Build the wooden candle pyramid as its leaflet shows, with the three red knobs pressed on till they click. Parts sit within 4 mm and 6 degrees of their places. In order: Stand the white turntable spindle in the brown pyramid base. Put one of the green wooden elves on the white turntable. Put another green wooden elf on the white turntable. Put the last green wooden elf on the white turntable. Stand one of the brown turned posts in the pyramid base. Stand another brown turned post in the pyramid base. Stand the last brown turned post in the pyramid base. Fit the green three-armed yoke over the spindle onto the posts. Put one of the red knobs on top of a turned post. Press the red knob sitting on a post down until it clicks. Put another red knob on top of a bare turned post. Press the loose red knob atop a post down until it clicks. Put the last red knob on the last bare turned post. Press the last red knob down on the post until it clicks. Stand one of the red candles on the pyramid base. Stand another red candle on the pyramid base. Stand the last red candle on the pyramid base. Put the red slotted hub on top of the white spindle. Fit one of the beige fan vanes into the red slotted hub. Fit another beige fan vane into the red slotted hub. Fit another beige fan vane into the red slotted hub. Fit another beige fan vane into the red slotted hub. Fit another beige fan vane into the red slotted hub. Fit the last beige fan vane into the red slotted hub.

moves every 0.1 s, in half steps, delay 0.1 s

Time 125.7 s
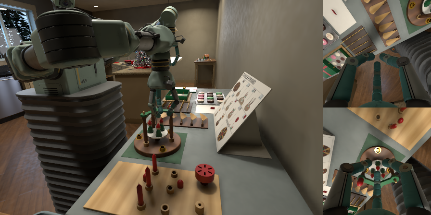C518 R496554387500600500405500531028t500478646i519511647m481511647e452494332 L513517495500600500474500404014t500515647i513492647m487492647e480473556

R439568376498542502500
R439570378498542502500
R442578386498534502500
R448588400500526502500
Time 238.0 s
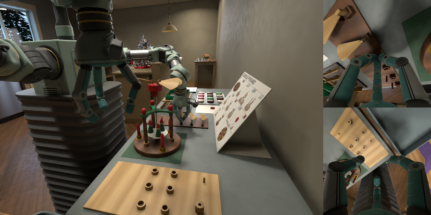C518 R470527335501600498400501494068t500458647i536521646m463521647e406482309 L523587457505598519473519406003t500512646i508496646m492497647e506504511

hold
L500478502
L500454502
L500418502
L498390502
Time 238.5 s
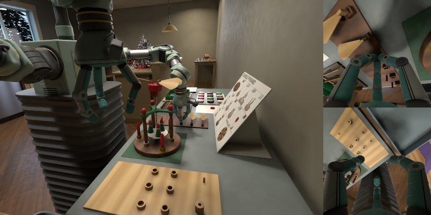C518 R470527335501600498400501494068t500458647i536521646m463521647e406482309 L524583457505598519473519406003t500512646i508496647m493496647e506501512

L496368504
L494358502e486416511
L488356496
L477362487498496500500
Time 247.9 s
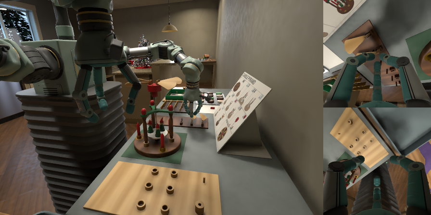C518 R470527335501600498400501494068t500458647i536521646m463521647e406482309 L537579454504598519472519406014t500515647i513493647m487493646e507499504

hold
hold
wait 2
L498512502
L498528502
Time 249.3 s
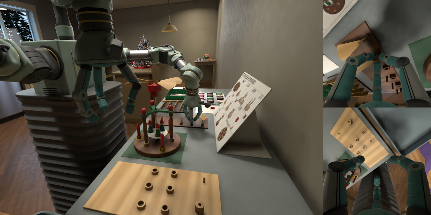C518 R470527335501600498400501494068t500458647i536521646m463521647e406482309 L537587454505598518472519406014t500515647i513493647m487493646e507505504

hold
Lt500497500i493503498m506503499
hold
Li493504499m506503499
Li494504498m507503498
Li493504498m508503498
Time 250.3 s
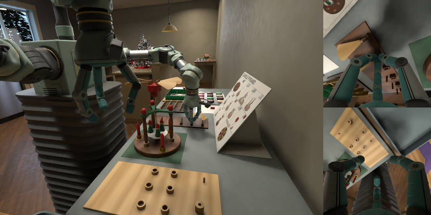C518 R470527335501600498400501494068t500458647i536521646m463521647e406482309 L537587454505598518472519406003t500512647i508497646m492497647e507505504

Li487501494m514499494
hold
hold
L498478502
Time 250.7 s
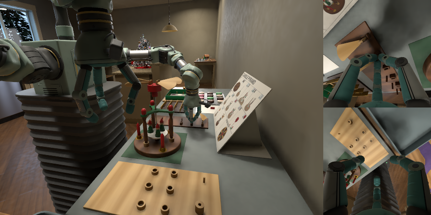C518 R470527335501600498400501494068t500458647i536521646m463521647e406482309 L537587454505598518472519406003t500512647i507496647m492496647e507505504

L498456502
L492420498
L480396495
L459380486
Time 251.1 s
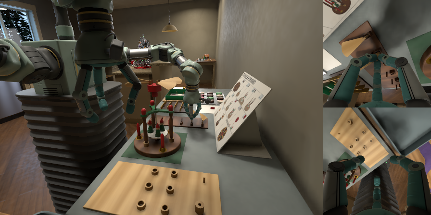C518 R470527335501600498400501494068t500458647i536521646m463521647e406482309 L536578453505598518472519406003t500512647i508496647m493496647e507499505

L439376478502500500500
L421378471
L409384467
L401390464502502500500
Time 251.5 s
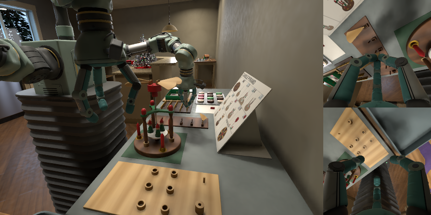C518 R469527335501600498400501494068t500458647i536521646m463521647e406482309 L526559449505598519472519406003t500512647i508496647m493496647e505486505

L398394462
L398396462
L398394460500502500500
L400394456
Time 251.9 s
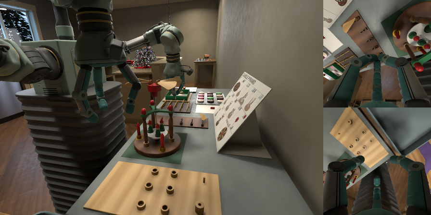C518 R470527335501600498400501494068t500458647i536521646m463521647e406482309 L510543442506598519471520406003t500512647i508496647m493496647e501474501

L404394452502502500500
L412394443502502500500
L419394433e463438425
L439402422500502500500
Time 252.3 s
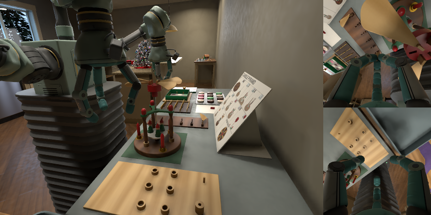C518 R470527335501600498400501494068t500458647i536521646m463521647e406482309 L497526433507598520470521407003t500512647i508496647m493496647e496463492

L459416416
L479438419500502500500
L489462426
L496488446
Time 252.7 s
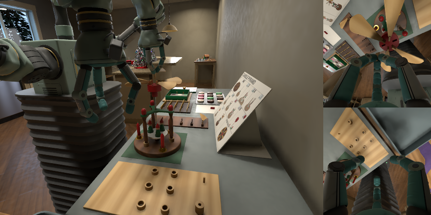C518 R470527335501600498400501494068t500458647i536521646m463521647e406482309 L492515420507598520470521407003t500512647i508496647m493496647e490457479

L499508466
L499518486
L500520496
L498516502
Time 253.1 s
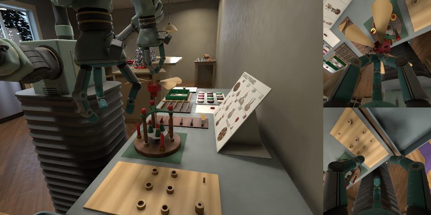C518 R470527335501600498400501494068t500458647i536521646m463521647e406482309 L492517415507598520469521407003t500512647i508496647m493496647e490458475

L498512502
hold
hold
hold
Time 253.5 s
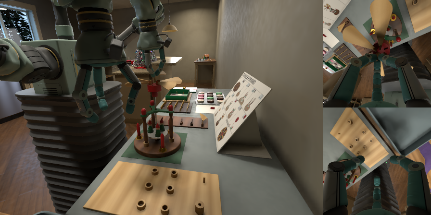C518 R470527335501600498400501494068t500458647i536521646m463521647e406482309 L492519415507598520469521407003t500512647i508496647m493496647e490459474

hold
hold
L498498504
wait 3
L498498504
L500500508498500500500
L500502512496498500500
L503504514494498502500
L503506516494498502500
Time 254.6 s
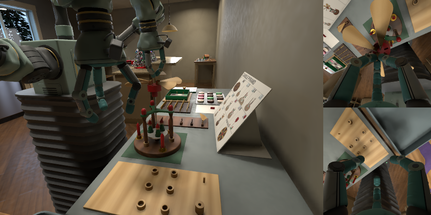C518 R470527335501600498400501494068t500458647i536521646m463521647e406482309 L492519416506598519470520407003t500512647i508496647m493496647e491460476

L501506514494498502500
L498506512
L496506510
L496508508
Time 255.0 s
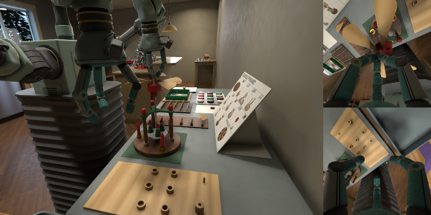C518 R470527335501600498400501494068t500458647i536521646m463521647e406482309 L492521418505599516471517406003t500512647i508496647m493496647e493461479

L498508504
L498508502
L500508502500498500500
L498510502500496500500
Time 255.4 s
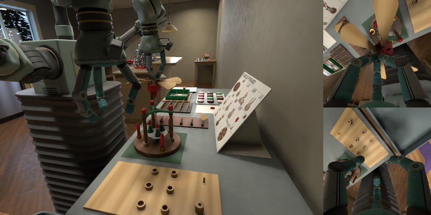C518 R470527335501600498400501494068t500458647i536521646m463521647e406482309 L492522418505599516471517406003t500512647i508496647m493496647e493463479

L498512502500492500500
L496512502500492498500
L496514504500492498500
L496512504
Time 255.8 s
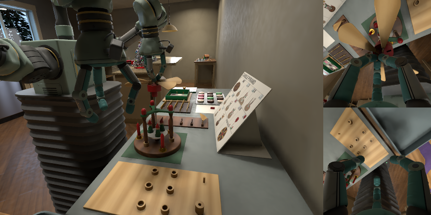C518 R470527335501600498400501494068t500458647i536521646m463521647e406482309 L492524418505599517474517405003t500512647i508496647m493496647e494464479

L498510504
hold
hold
hold
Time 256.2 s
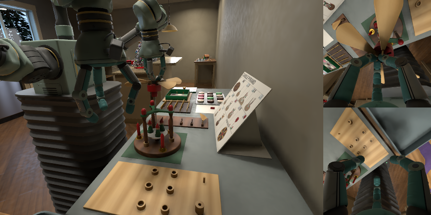C518 R470527335501600498400501494068t500458647i536521646m463521647e406482309 L492526418505598517476517405003t500512647i508496647m493496647e495465479

Li491502496m509501496
Li497500499m503500499
Lt500501500i501499500m499499500
L498496502t500503500i502499500m498499500
L498480504t500504500i503498500m497498500
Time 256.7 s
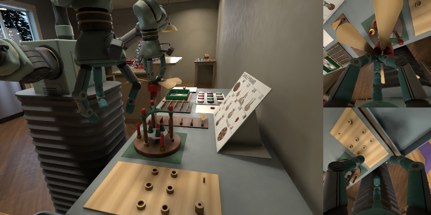C518 R470527335501600498400501494068t500458647i536521646m463521647e406482309 L492526418505598517476517405005t500512647i509496647m491495647e495465479

L500460508i503498500m497498500
L515444527
L534442551i503498500m497498500
L557470580t500499500
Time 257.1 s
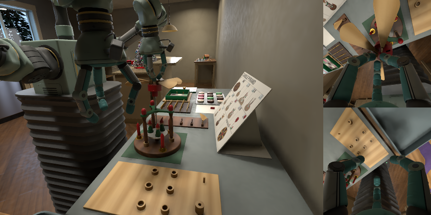C518 R470527335501600498400501494068t500458647i536521646m463521647e406482309 L493521419505598517476517405012t500516647i512494647m488494647e493460482

L572504597500502502500i501499500
L582536605
L588554603502502502500e529544585
L598560592502502500500
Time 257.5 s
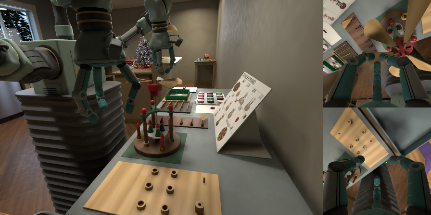C518 R470526335501600498400501494068t500458647i536521646m463521647e406482309 L504521434504599516475517405014t500515647i513493647m487492647e496462496

L603564580502502500500
L613564564502502500500
L620564549502502500500
L627564535
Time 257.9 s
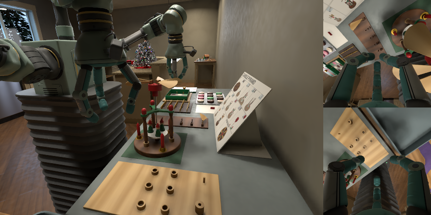C518 R470527335501600498400501494068t500458647i536521646m463521647e406482309 L521531445504598517474518405014t500515647i513493647m486492647e500470503

L629566525
L621576517502502498500
L609590512
L580610509
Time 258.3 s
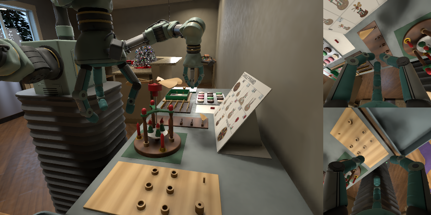C518 R470527335501600498400501494068t500458647i536521646m463521647e406482309 L541542449503598518473518405014t500515647i513493647m486492647e503479498

L554626506
L528636505
L512634504
L502620504
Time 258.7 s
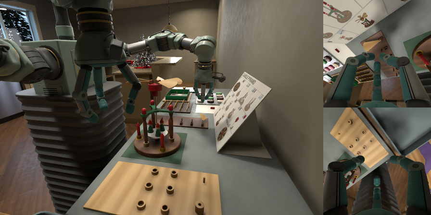C518 R470527335501600498400501494068t500458647i536521646m463521647e406482309 L550562450504598519473519406014t500515647i513493647m486492647e506492495

L498598502
L496570502
L496546502
L496526502
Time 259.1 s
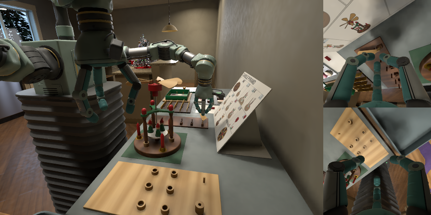C518 R470527335501600498400501494068t500458647i536521646m463521647e406482309 L550577450504598519473519406014t500515647i513493647m486492647e507501494

hold
hold
hold
hold
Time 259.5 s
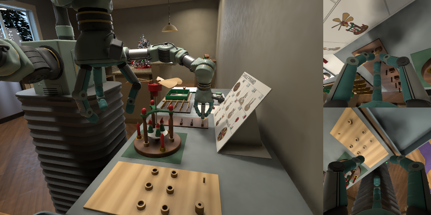C518 R470527335501600498400501494068t500458647i536521646m463521647e406482309 L550580450504598519473519406014t500515647i513493647m486492647e507502494

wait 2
L498512504500502500500
L498526504
L498538504
L498536502
L498524502
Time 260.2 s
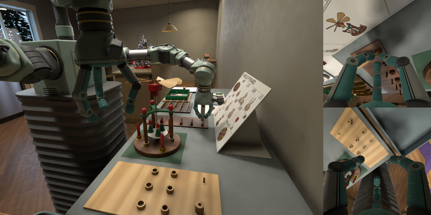C518 R470527335501600498400501494068t500458647i536521646m463521647e406482309 L550584450504598519472519406014t500515647i513493647m486492647e507505493

hold
L498502502
hold
L498498502
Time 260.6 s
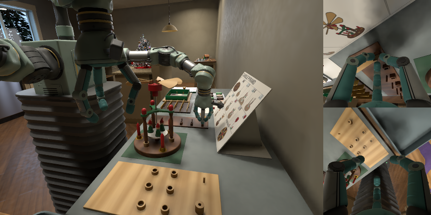C518 R470527335501600498400501494068t500458647i536521646m463521647e406482309 L550587450504598519472519406014t500515647i513493647m486492647e507507493

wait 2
Lt500497500i493504498m507504498
hold
Li493504498m507504498
Li494503498m507504498
Li492503497m508503497
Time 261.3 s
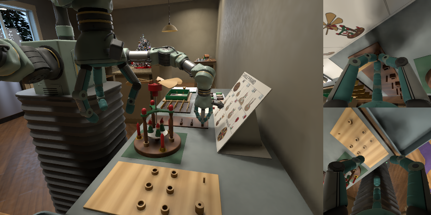C518 R470527335501600498400501494068t500458647i536521646m463521647e406482309 L550587450504598519472519406005t500512647i508496646m491496646e507507493

Li491503496m509502497
Li489502495m511502495
Li488502494m513501494
Li487501494m513500494
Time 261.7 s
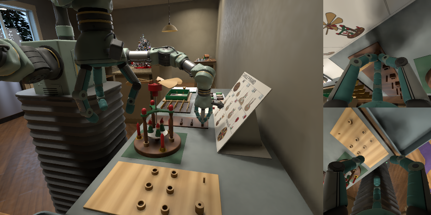C518 R470527335501600498400501494068t500458647i536521646m463521647e406482309 L550587450504598519472519406003t500512647i508497646m492497646e507507493

Li487500494m514499494
hold
hold
L498476502
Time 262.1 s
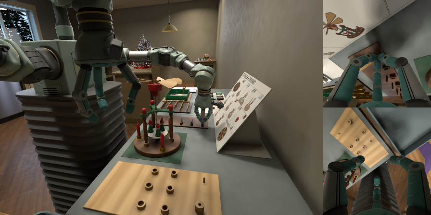C518 R470527335501600498400501494068t500458647i536521646m463521647e406482309 L550587450504598519472519406003t500512647i507496646m493496646e507507493

L498452502
L498414504
L498386504
L498362504
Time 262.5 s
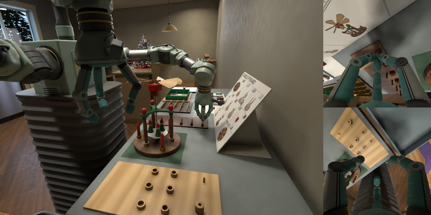C518 R470527335501600498400501494068t500458647i536521646m463521647e406482309 L550579450505598519472519406003t500512647i508496646m493496647e507500494

L496350504
L496344504e486414497
L496342504
L496344502
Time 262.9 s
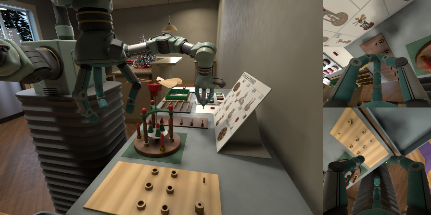C518 R470527335501600498400501494068t500458647i536521646m463521647e406482309 L550557450505598519472519406003t500512647i508496646m493496647e505486495

L492350498
L482372491498488498500
L473396483496474496500
L465420475492448494500
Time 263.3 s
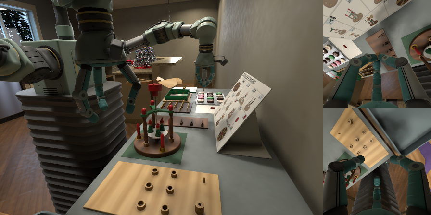C518 R470527335501600498400501494068t500458647i536521646m463521647e406482309 L549534449505598518474519405003t500512647i508496646m493496647e501473493

L461438469488426492500
L457450466484410491500
L452460462484402491500
L448466460484400493500
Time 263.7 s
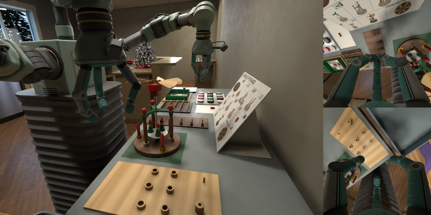C518 R470527335501600498400501494068t500458647i536521646m463521647e406482309 L544525444503599513512513402003t500512647i508496646m493496647e499469493

L446472460486398495500
L444474460486398497500
L444476460486396497500e506512498
L442476460486396499500
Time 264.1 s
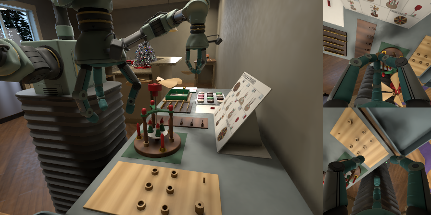C518 R470527335501600498400501494068t500458647i536521646m463521647e406482309 L536520437501600506562504422003t500512647i508496646m493496647e499468494

L441478462486396501500
L441476464488398502500
L439476466488398506500
L437476468488398506500
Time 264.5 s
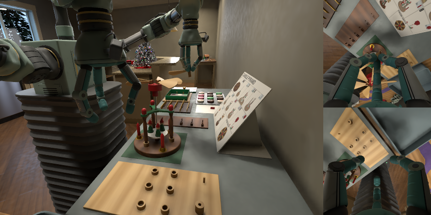C518 R470527335501600498400501494068t500458647i536521646m463521647e406482309 L527517430500600500594500466003t500512647i508496646m493496647e500470495

L435476470488398508500
L435476474488396510500
L433476477490396512500
L433478479491398514500
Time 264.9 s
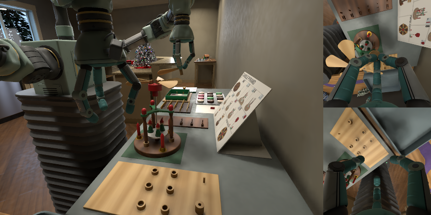C518 R470527335501600498400501494068t500458647i536521646m463521647e406482309 L517514425498600492598504520003t500512647i508496646m493496647e501472495

L431478481491398516500
L431478481491398518500e512534492
L431480483491398518500e512536490
L429486483493400520500
